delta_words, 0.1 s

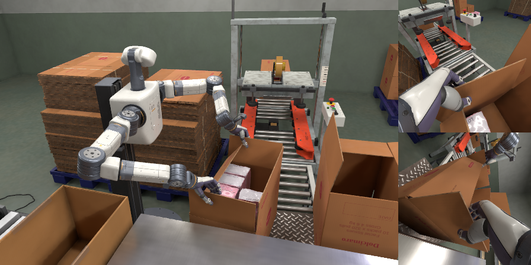R 21 863 1057, 51 83 -22, 42 -1 91, 25, tips 15 31 125, 19 81 125, 4 60 125, -13 60 122, -27 65 109. L 236 869 1531, 36 87 -32, -47 -12 -87, 12, tips 15 -31 125, 21 -56 126, 4 -60 126, -12 -60 122, -28 -60 109. Base. Camera 1143, -2 45 89, 100 4 0

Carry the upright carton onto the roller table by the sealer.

R left 2 down 3 tipnear 1 close 7t500505500i502499500m500495500r500495500l500495500 L right 0 close 9t500495500i500506500m500505500r500506500l500504500 B500500500
